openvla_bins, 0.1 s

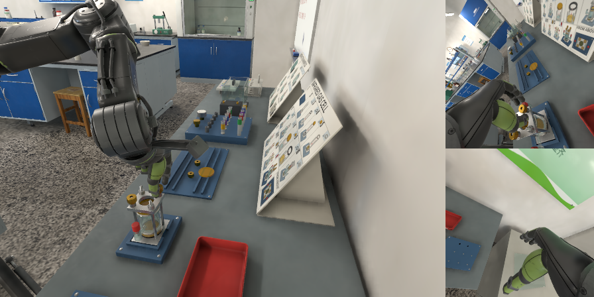R -298 16 55, -2 88 48, 90 22 -38, 96, tips 15 -12 123, 21 106 124, 4 106 125, -13 107 122, -28 104 102. L -136 78 543, -12 82 56, -7 55 -83, 25, tips 15 -27 124, 24 -67 125, 6 -67 125, -10 -39 64, -22 -39 57. Base. Camera 467, 1 -88 -48

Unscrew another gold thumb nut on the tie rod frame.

128 128 128 128 128 128 255 128 128 128 128 128 128 128 128 128 128 128 128 128 128 128 128 127 128 128 164 148 66 128 128 128 128 128 128 128 128 128 128 127 128 128 128 128 128 128 128
